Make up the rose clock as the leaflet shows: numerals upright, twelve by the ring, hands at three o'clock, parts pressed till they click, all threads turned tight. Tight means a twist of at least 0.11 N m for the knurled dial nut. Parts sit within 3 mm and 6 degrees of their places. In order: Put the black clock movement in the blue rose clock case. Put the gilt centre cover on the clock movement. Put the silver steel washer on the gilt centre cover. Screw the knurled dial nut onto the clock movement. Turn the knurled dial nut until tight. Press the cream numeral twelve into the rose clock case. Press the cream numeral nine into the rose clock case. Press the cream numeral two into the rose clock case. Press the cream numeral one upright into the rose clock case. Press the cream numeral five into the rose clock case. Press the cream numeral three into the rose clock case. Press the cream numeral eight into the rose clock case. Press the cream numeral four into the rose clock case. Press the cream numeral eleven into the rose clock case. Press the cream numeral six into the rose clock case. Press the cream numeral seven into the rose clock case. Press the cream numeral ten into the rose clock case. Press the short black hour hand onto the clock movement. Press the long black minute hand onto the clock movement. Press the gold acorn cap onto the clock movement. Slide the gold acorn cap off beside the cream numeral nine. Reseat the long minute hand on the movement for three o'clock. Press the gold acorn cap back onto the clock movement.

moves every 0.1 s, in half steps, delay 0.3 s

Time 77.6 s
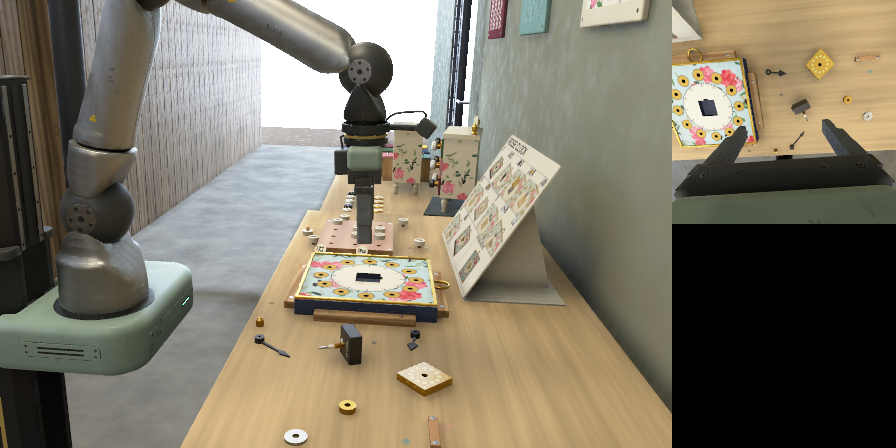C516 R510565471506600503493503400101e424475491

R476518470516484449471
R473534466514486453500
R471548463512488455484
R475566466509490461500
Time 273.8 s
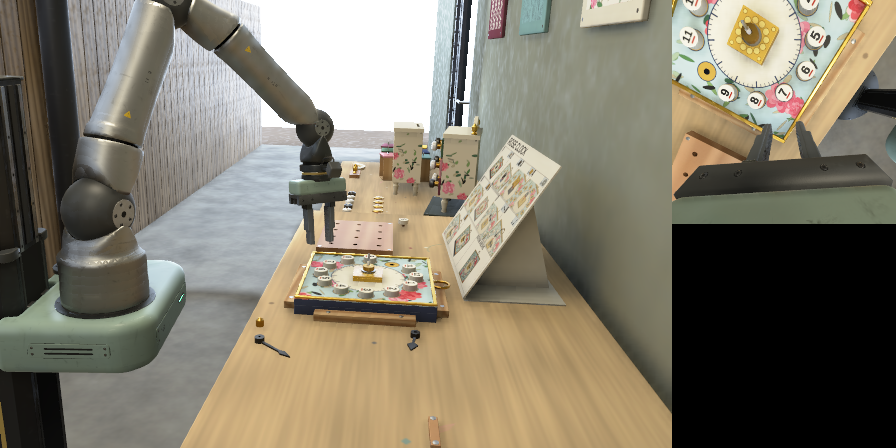C516 R490596554507599488415500448033e422481532

B500500574
B500500572
B500500567
B500500560
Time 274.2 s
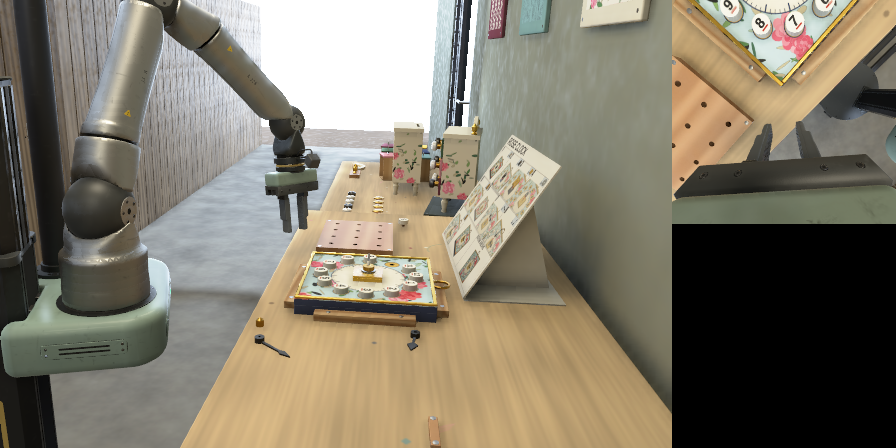C516 R475596574509599490428500431033e413481538

B500500550
B500500540
B500500528
B500500515
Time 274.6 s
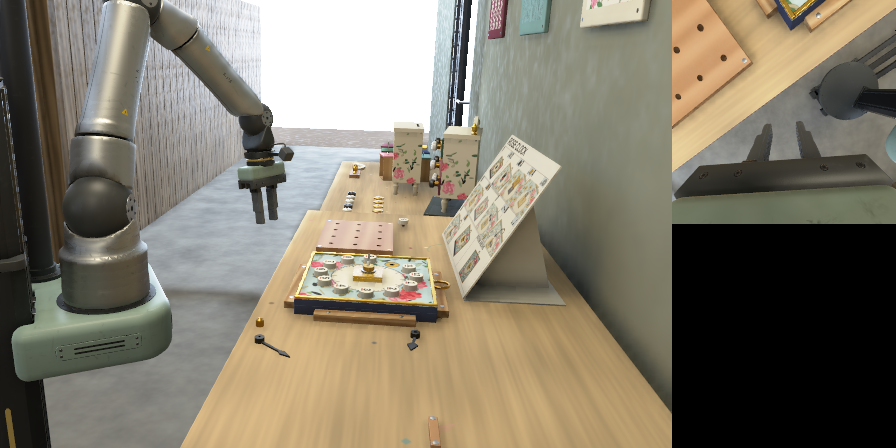C516 R458596590511599492443500418033e404481543

hold
hold
hold
hold
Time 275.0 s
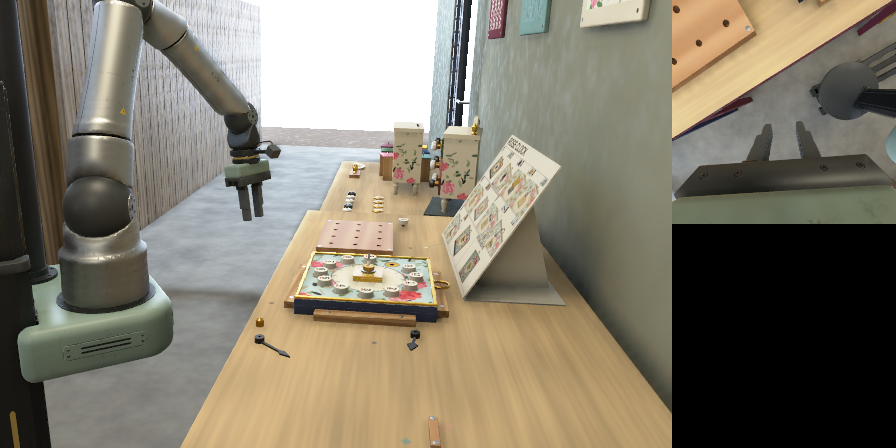C516 R450596594512599493449500414033e400481544

R510494506503506500500
R527488515504512498500
R555488528510524498500
R578490541515536497500
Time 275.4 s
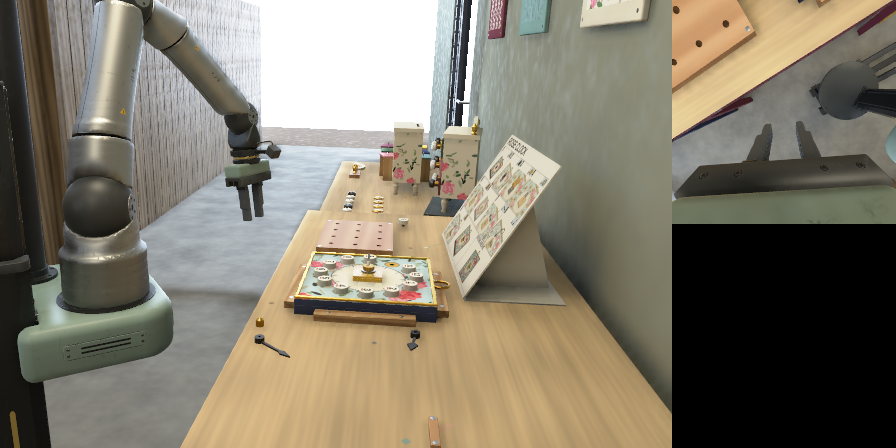C516 R451596594512599493449500414033e400481544

R597492549518544497500
R605494553521548497500
R606498554521550497500
R607498557521550500503
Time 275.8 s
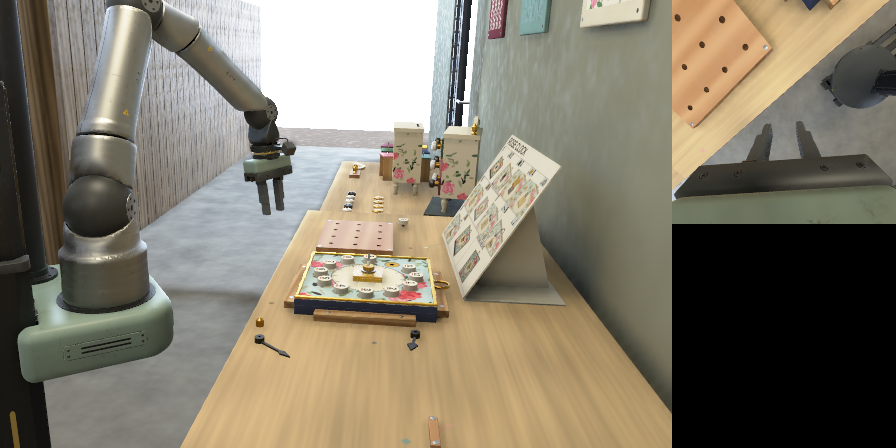C516 R465593602512599499431508428033e403484548

R607502557523550501500
R608504555524550502500
R607504557524548502500
R607506557523548504500
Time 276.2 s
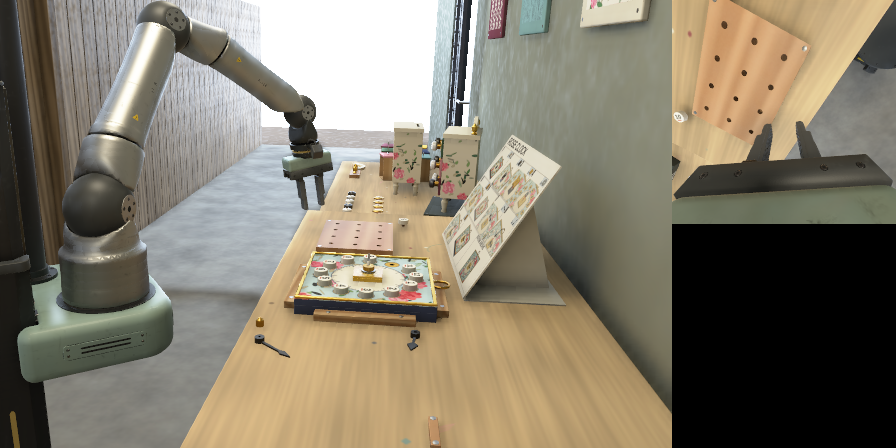C516 R488593614515598509410517460033e413492559

R607510557523550507500
R607514557525548508500
R607516557525548508500
R605520556525546508500
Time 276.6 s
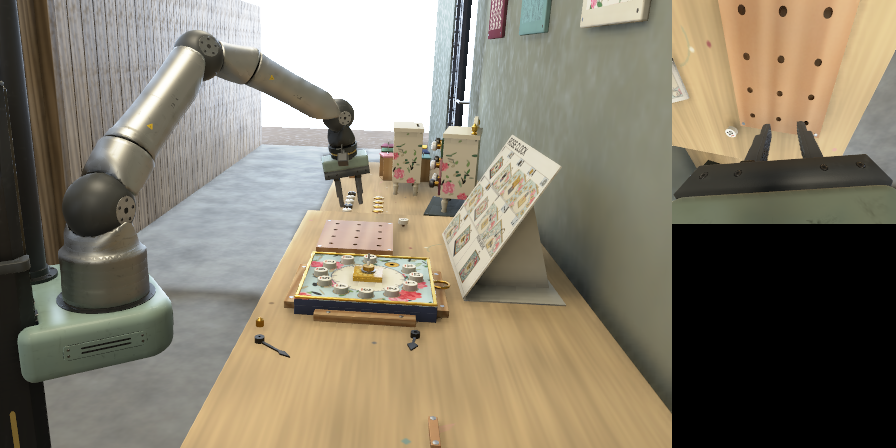C516 R512594626517596520402518499036e428505568

R598528552523542510500
R586534544521536510500
R555532531513524506500
R525528516509512502500
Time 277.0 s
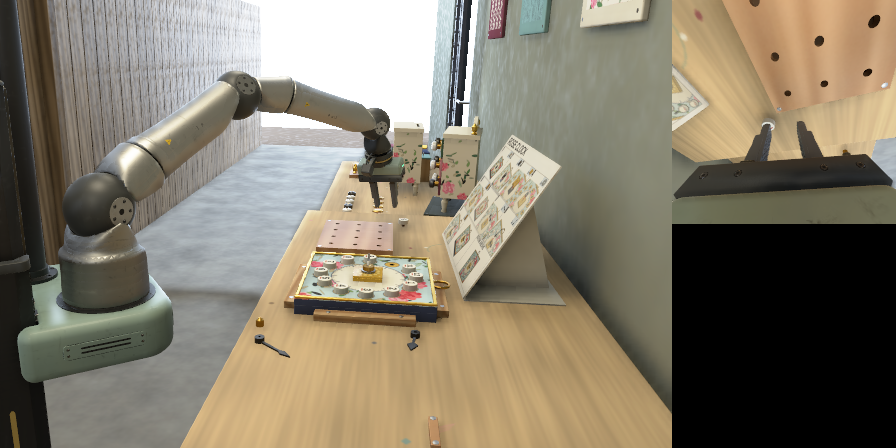C516 R535598638519593530407508536036e446524572

R509514508
R503506503503502500500
hold
R499498502500500500500
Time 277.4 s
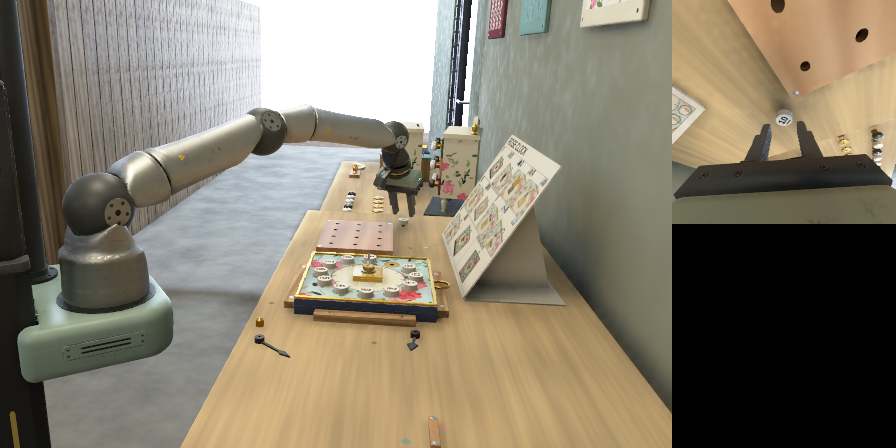C516 R545604643521591535414500550036e459542571

R500500500
hold
hold
hold
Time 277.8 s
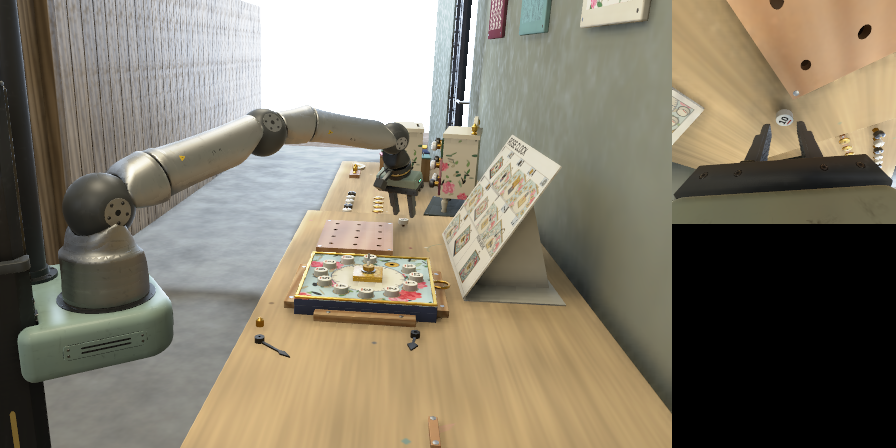C516 R545604643521591536414500551036e459543571

R499508502
R497516500
R499520502
R500518503
R500512503
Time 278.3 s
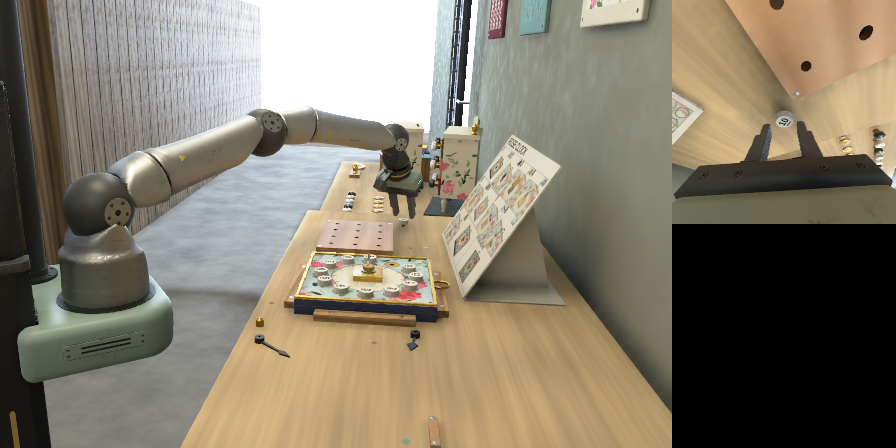C516 R545606643521591536414500551036e459543571

hold
hold
R500500500500500500464
hold
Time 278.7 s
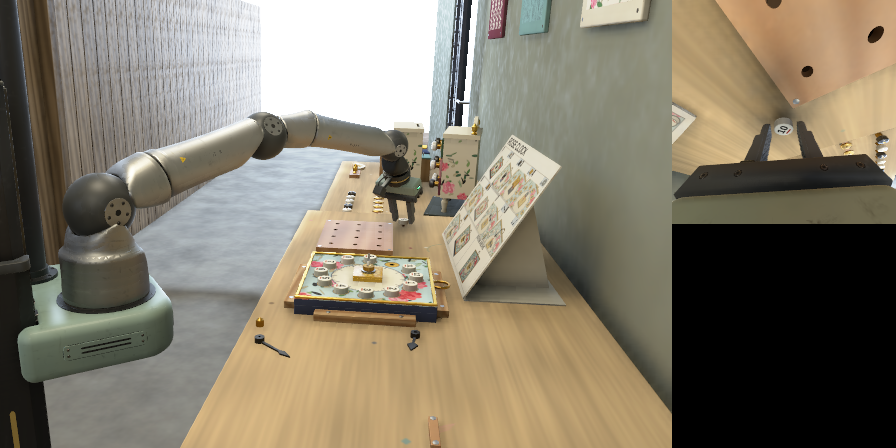C516 R545609644521591535414500551036e459544571

hold
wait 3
R500488494
R498474487500496500500
R494464461497488500500
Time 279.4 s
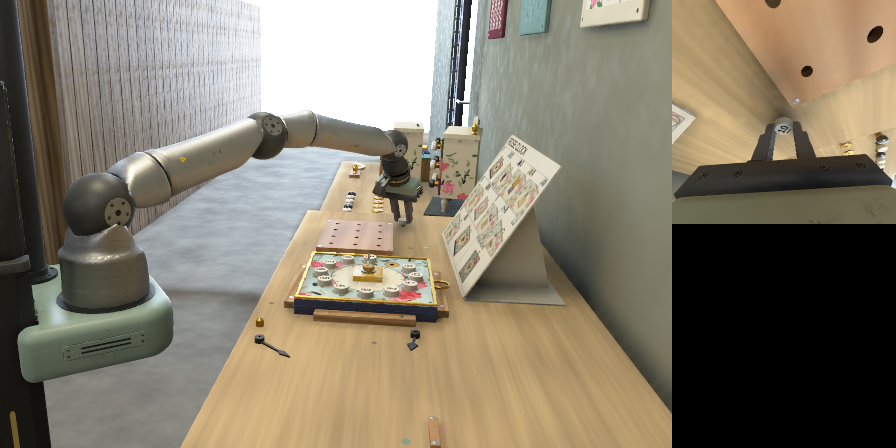C516 R545609644521591536414500551025e459544571

R489464430494480500500
R484466408496472502500e481414473
R482474395495468503500e487420463
R483482388495466503500
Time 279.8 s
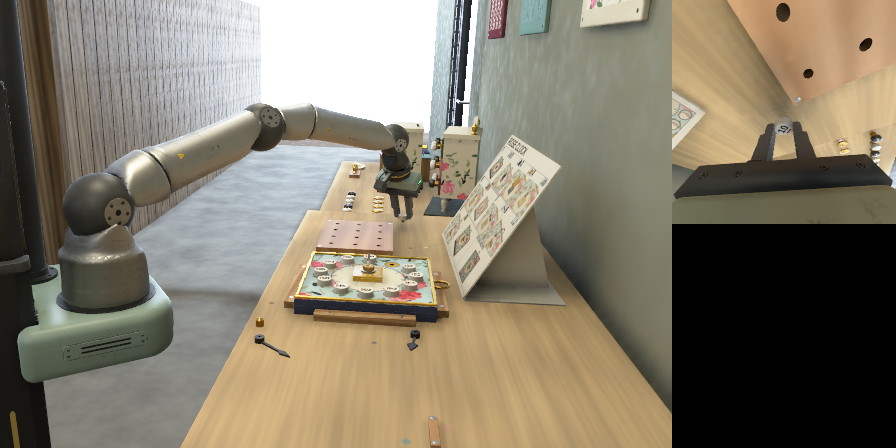C516 R544604640519591536412500547025e458538570

R481484387496464502500
R480490385496464502500
R481492387497466503500
R481494387499466502500
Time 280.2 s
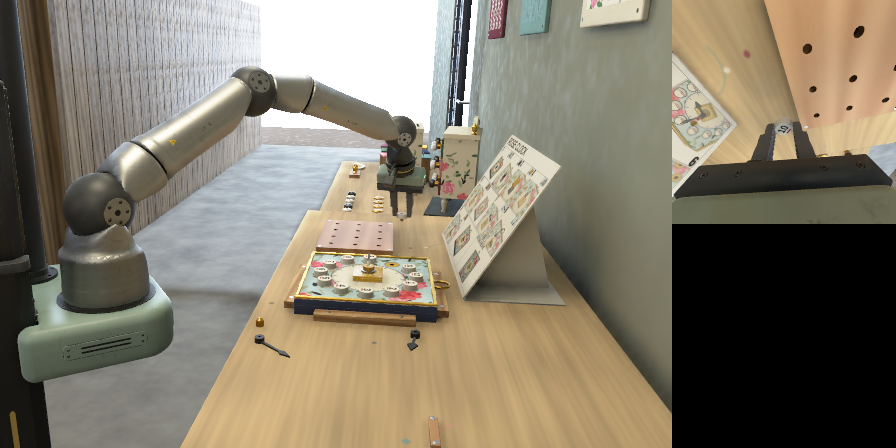C516 R540598618510593536403501526025e455519562

R481496387499464502500
R481498387500464503500
R481500387503464503500
R481502387503466503500
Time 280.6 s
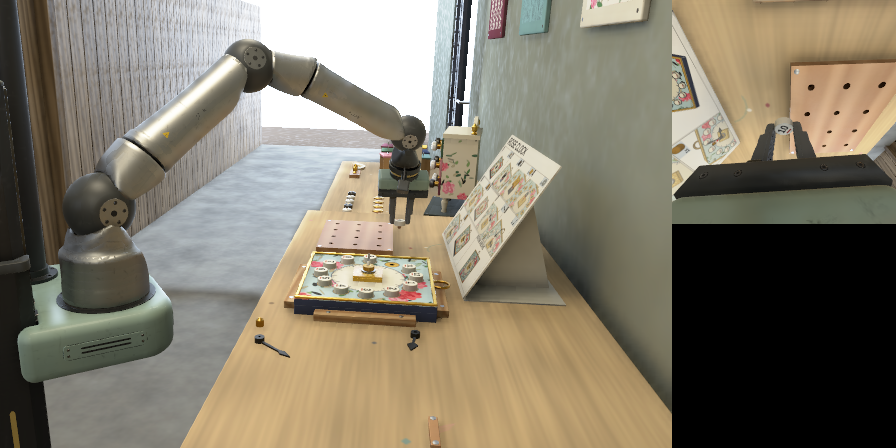C516 R536596593500593536400500500025e455507549

R483504388503466503500
R483508396504468501500
R484512410504472501500e513498466
R489514438502480501500
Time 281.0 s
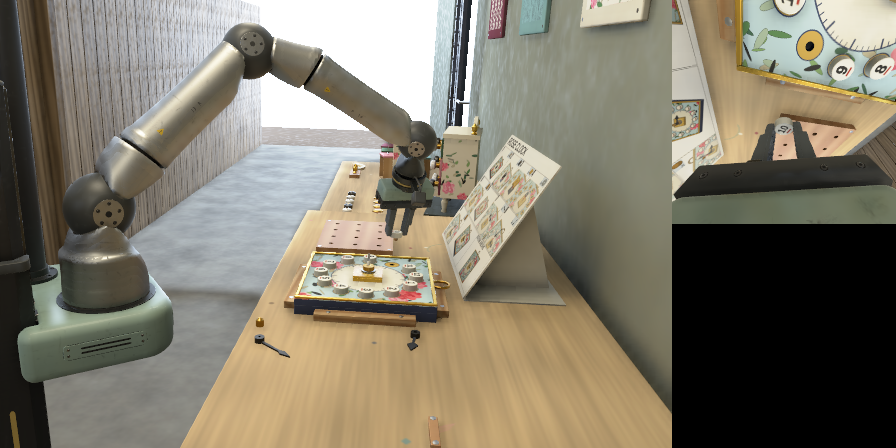C516 R531596568489593536404499473025e458501537

R494514464502488501500
R497508485
hold
hold
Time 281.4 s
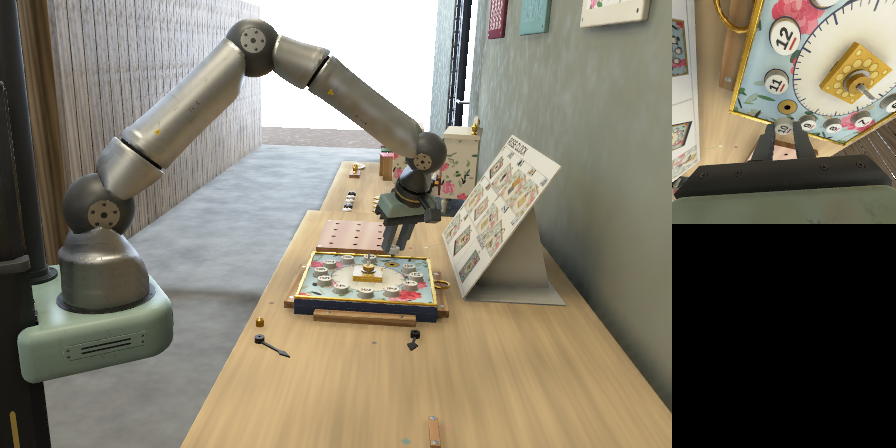C516 R528598549481591536411500454025e461500529

hold
hold
hold
hold
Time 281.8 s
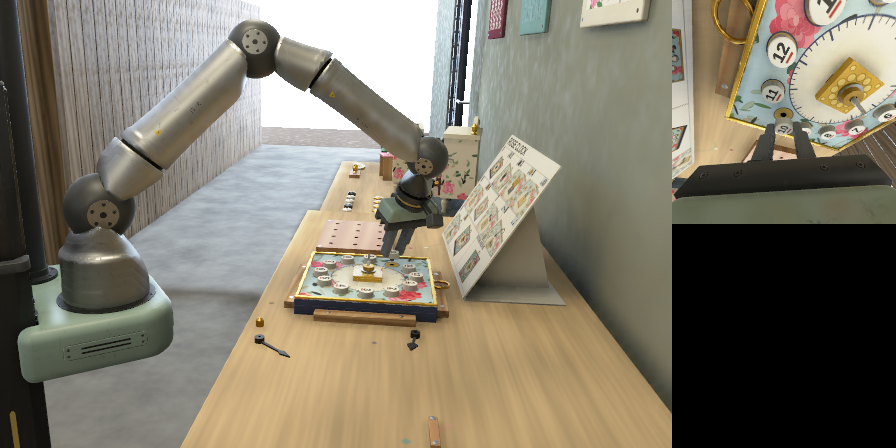C516 R528599547480591536412500452025e461501528

R501506498498502499500
R500514497
R500518497
R500518500
R500514500
R500510500
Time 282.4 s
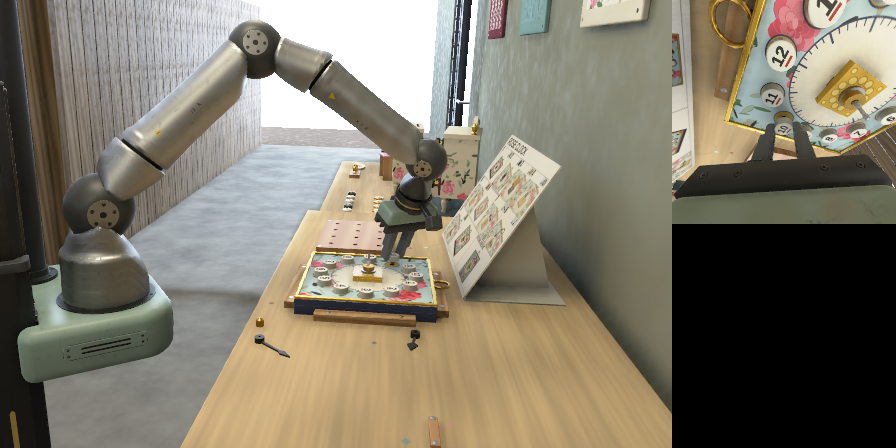C516 R528601547481591536412500453025e462501528

R499510502
R499514502
hold
hold
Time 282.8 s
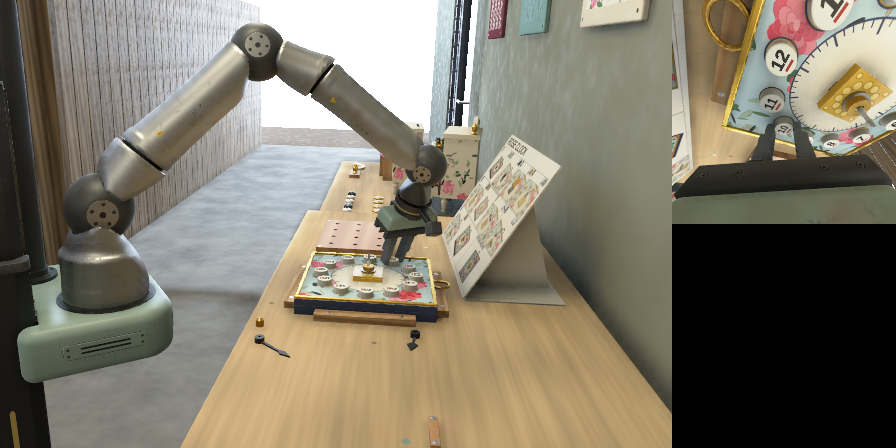C516 R528603547481591536412500453025e463502528

R500506500
R501500498
R501498498
R501496498
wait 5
R500494500500500500510
R500494500500500500508
hold
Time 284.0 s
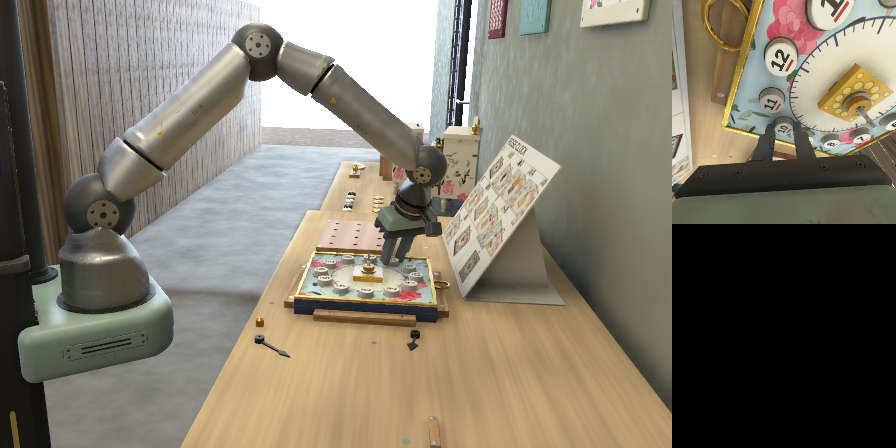C516 R528604547481591536412500453025e463502528

R500502500
R500496497
R501486496501496498500
R501480480501482493500
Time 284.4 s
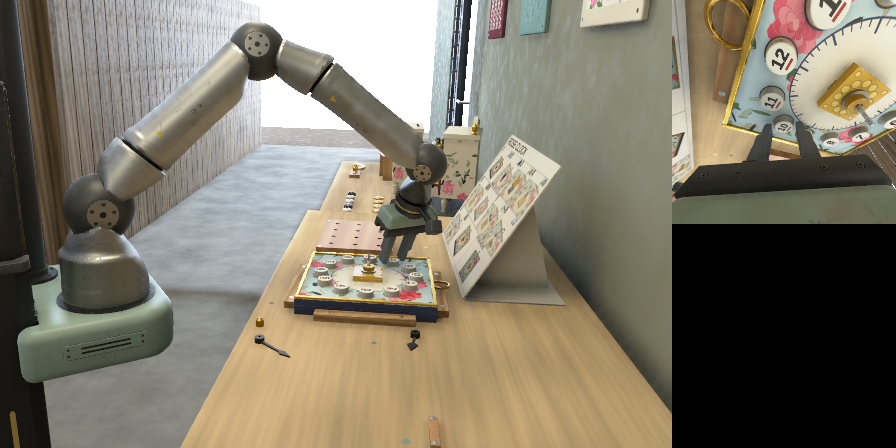C516 R528603547481591536412500453033e462502528

R502480457499464483500
R503486434500446476500
R505490420501432472500
R507494411499424470500
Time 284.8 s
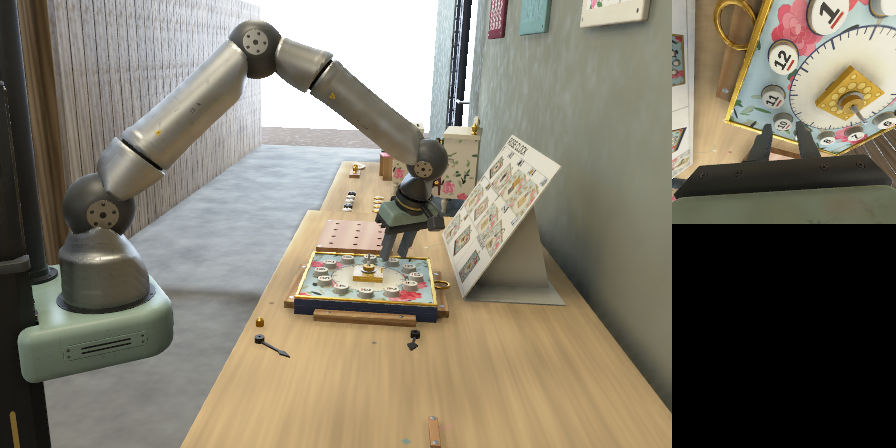C516 R528600545481592535415502448033e462500527

R507496411496420471500
R507502411495420475500
R506504410494420476500
R506504410494418476500
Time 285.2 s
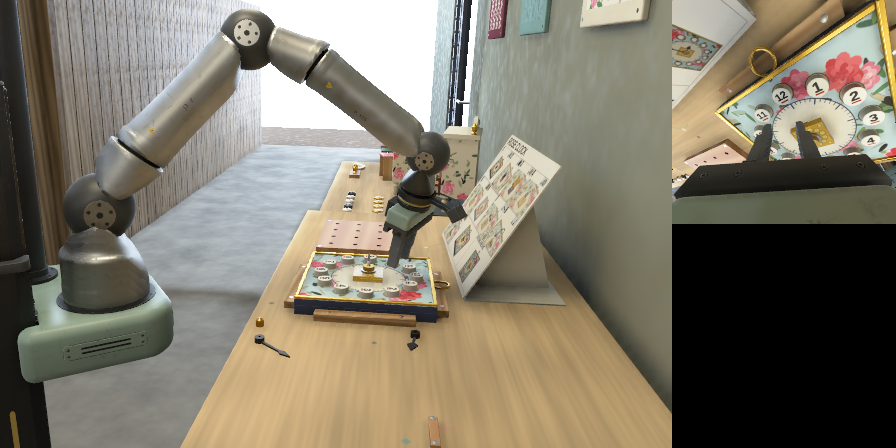C516 R529598528486595527451517415033e460496519

R507506411493418481500
R507512411492418482497
R506514410490418484500
R505518415489422488500
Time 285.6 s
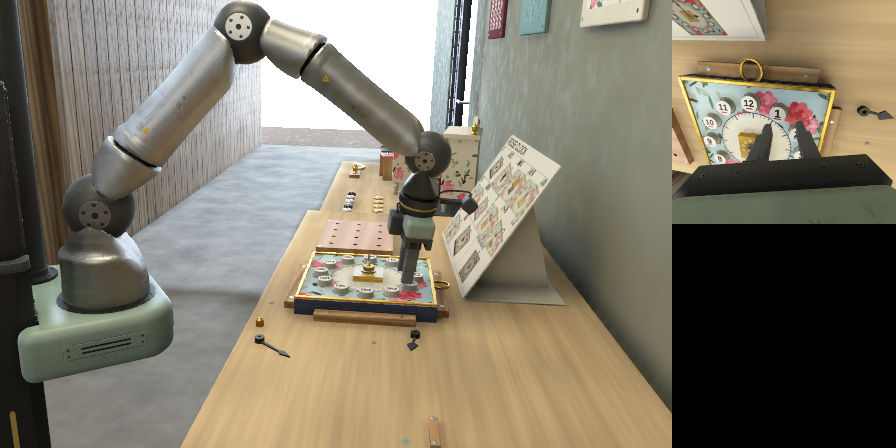C516 R531598508492598516513517402033e459494510

R507526421489428491500
R505532439491442492500e511508478
R503530463494466495500
R500524484497484497500
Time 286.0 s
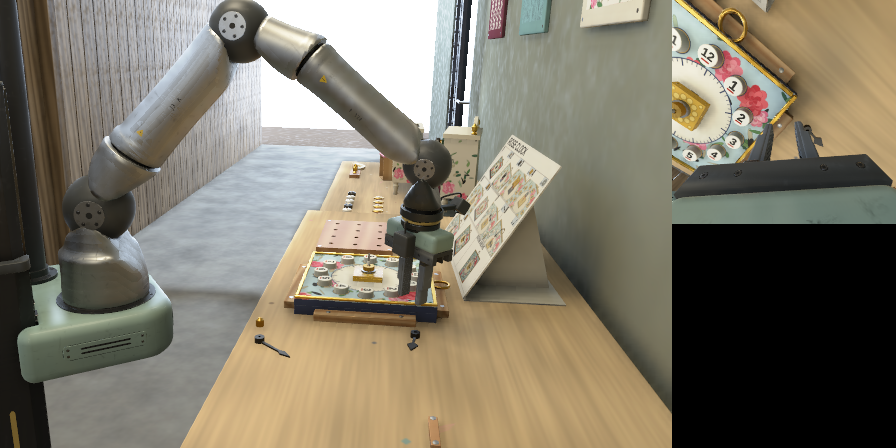C516 R532601489497600505568506427030e460494502

hold
hold
hold
hold
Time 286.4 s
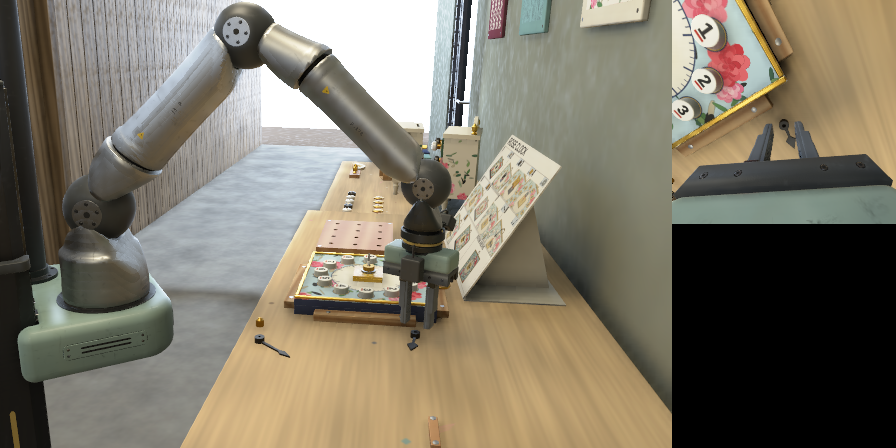C516 R533608480500600500587500450030e462496498

hold
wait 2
R501502498500490500500
R501504498500480500500
R500508500500472500500
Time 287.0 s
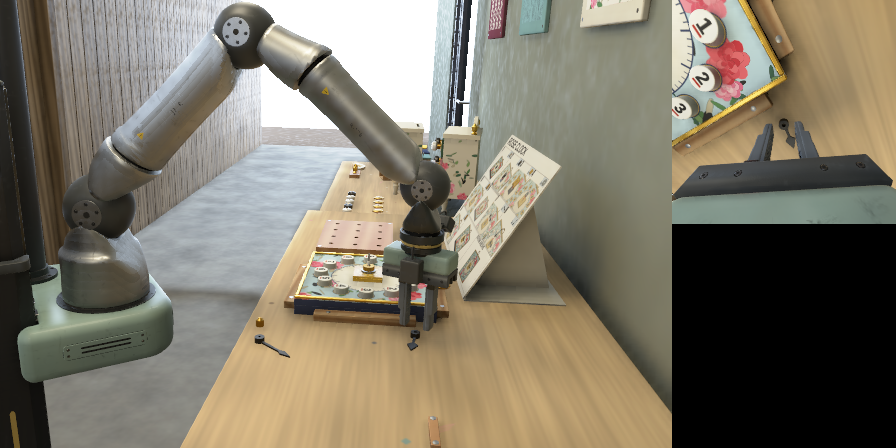C516 R533608479500600500587500451030e462496498

R500510503500466500500
R499516502500474500500
R500520500500486500500
R500516500
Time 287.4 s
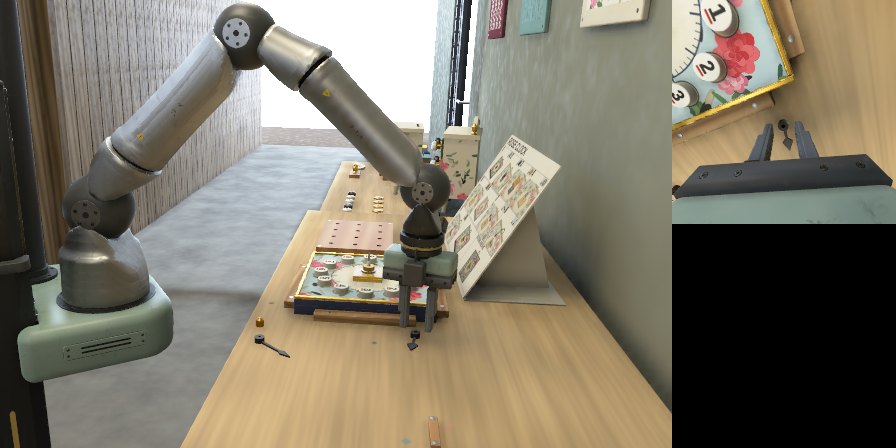C516 R533609479500600500594500466030e462496496

R500506500500500500470
hold
hold
hold
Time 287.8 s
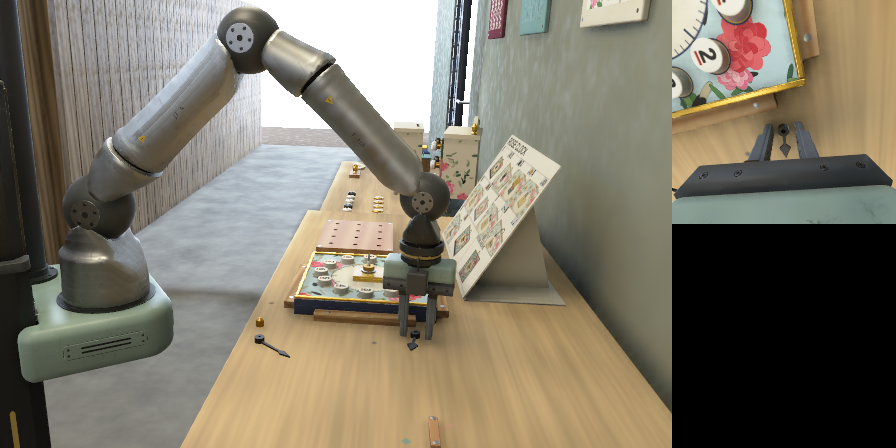C516 R533612480500600500597500475030e463497495

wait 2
R499488502
R499472504
R494448516500498500500
R490430531500496500500
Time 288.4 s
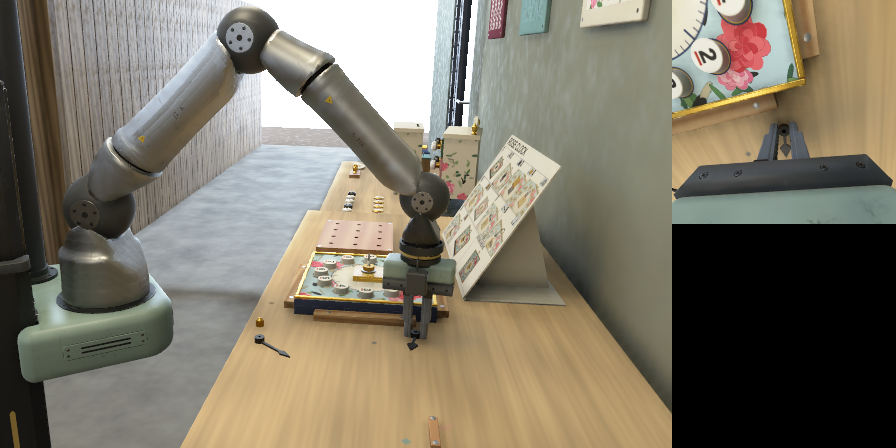C516 R533612480500600500597500475015e463497495

R479426556500494500500
R470434575499492502500
R466448592499492502500
R464464598502490501500
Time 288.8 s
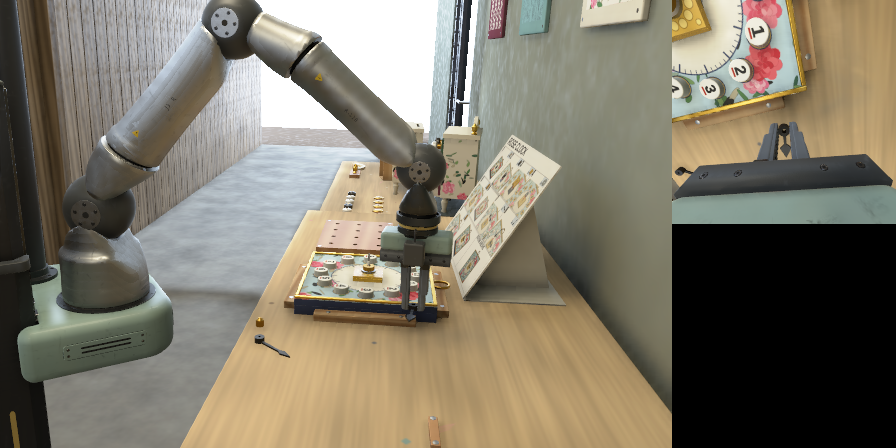C516 R531599485501600500597499477015e457492497

R463478602502490501500
R463486602500490500500
R465498596500490500500
R470506582502492501500
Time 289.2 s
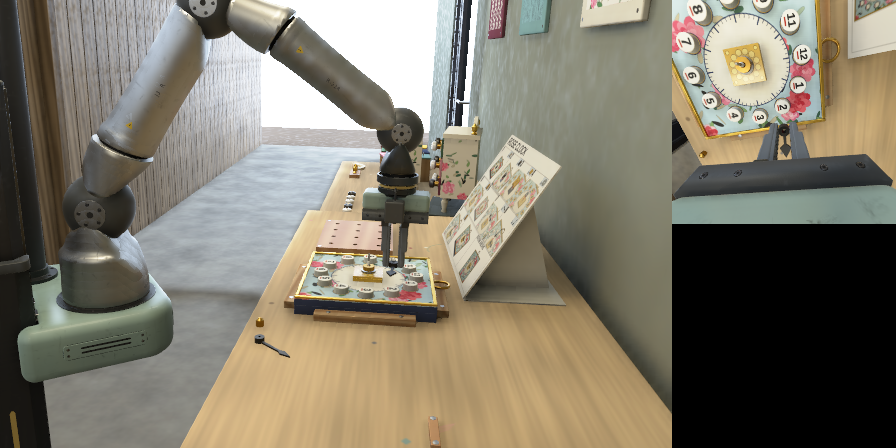C516 R523589505500600500599500484015e447485504

R480514557
R487514531500498500500
R494510513
hold
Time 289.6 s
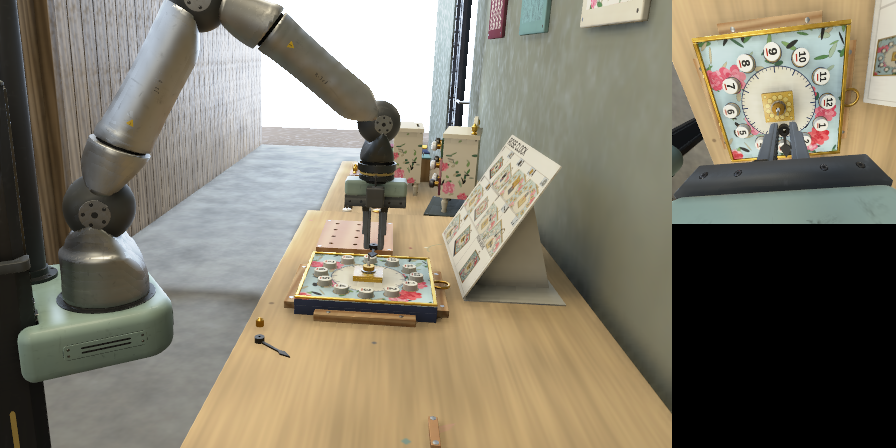C516 R516589524500600500599500490015e441482510

hold
hold
hold
hold
hold
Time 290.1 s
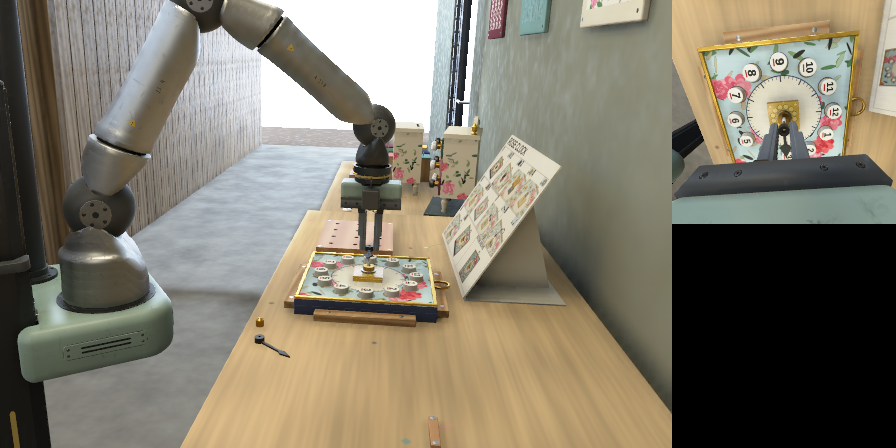C516 R515591527500600500600500491015e441482512

R502508501500498500500
R502518501
R500524500500498500500
R500526500
R500522500
R500514500
R500508500
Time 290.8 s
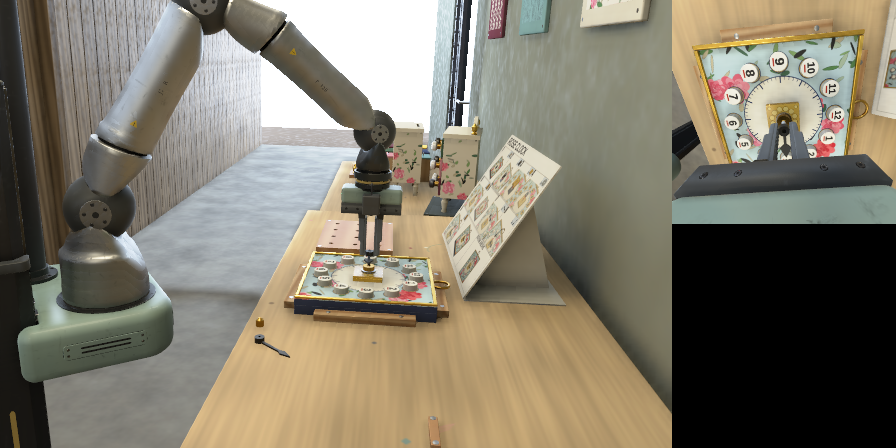C516 R515594527500600500600500492015e443483512

hold
hold
hold
R500506500
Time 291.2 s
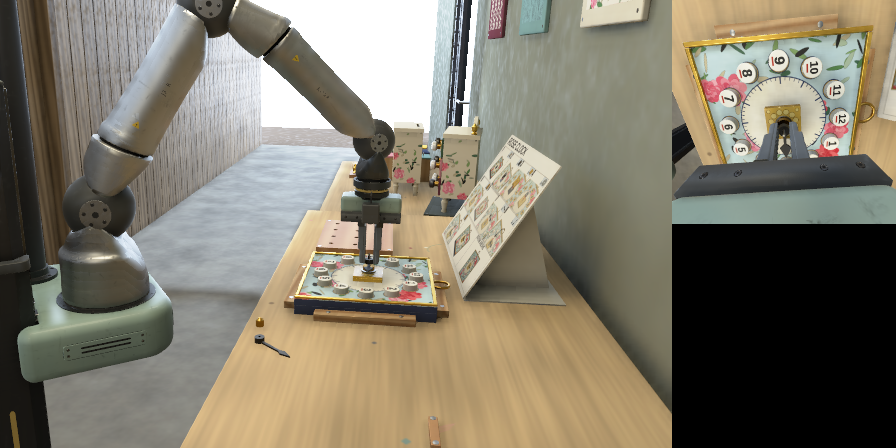C516 R515598527500600500600500492015e445484512

R500514500
R500516500
R500520500
hold
hold
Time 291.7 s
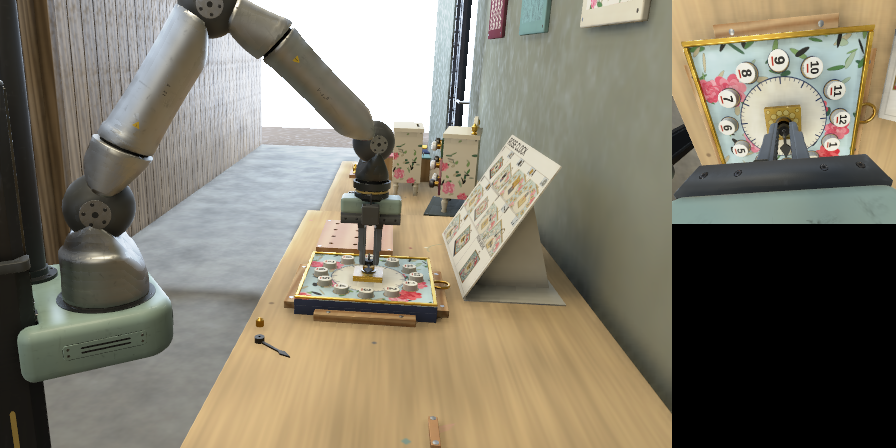C516 R515598527501600500600499492015e445484512

R500514500
R500510500
R500508500
hold
hold
R500502500
R500496500
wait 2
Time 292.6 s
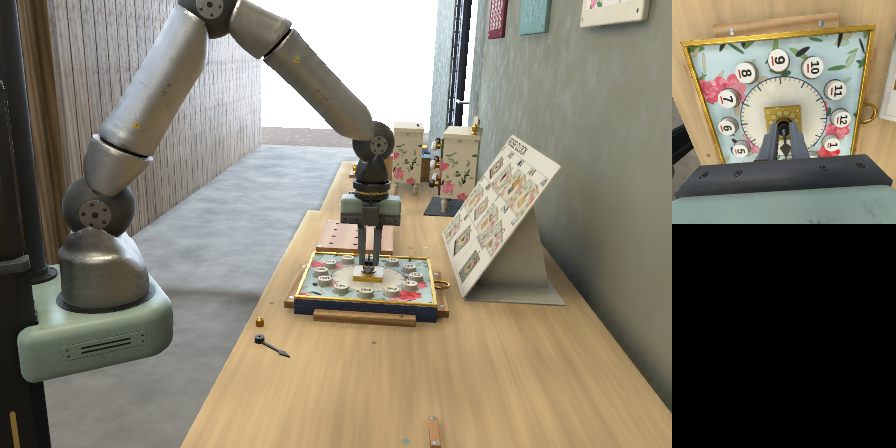C516 R515599527500600500600499492015e445484512

hold
hold
hold
R500496500500500500510
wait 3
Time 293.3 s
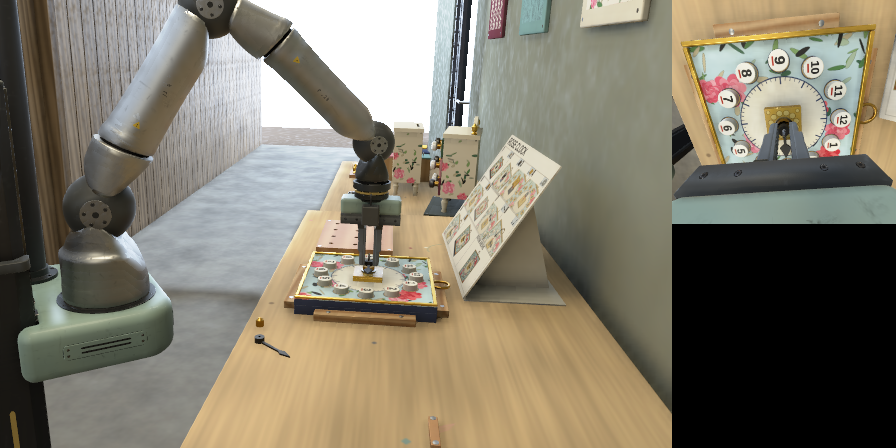C516 R515599527500600500600500492016e445484512

R500494500
R500480500
R497470495500498500500
R489468488500496500500
R473474469499490502500
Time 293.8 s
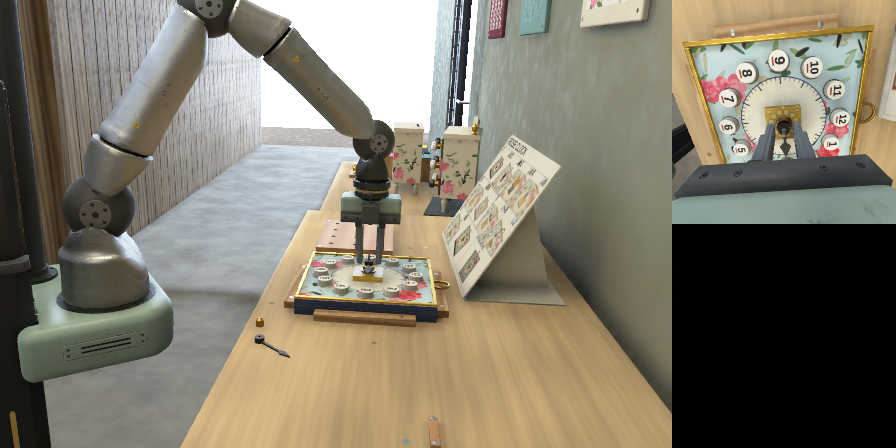C516 R515597527500600500600500492025e445484512

R453482444499482502500
R439490424500478500503
R431496415500474500500
R428502412500472500500
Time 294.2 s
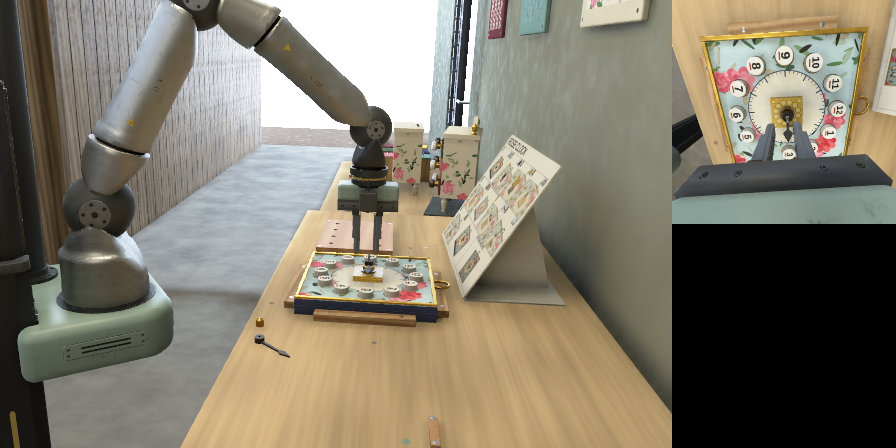C516 R512591524500600499600500496025e439481510

R428506412500472500500
R426512411500472500500
R428518412499472502500
R429524413499472502500
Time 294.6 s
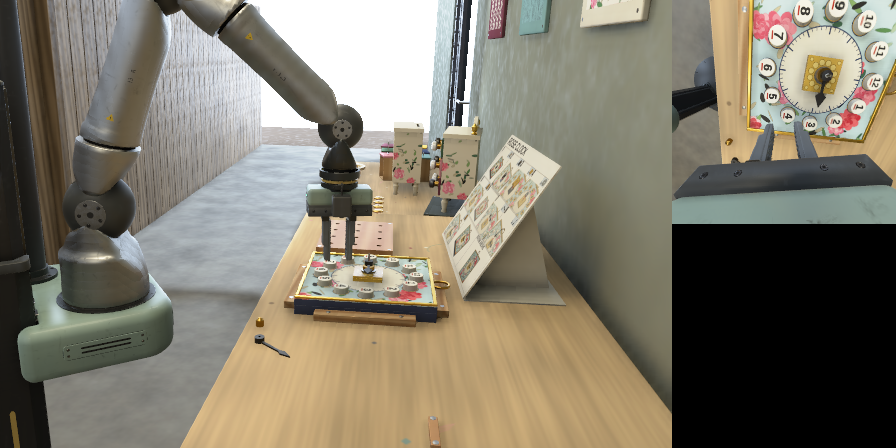C516 R498590506501600500599499515028e426475503

R431532415500472500500
R437542423500476500500
R448554437499480502500
R465554457499486502503
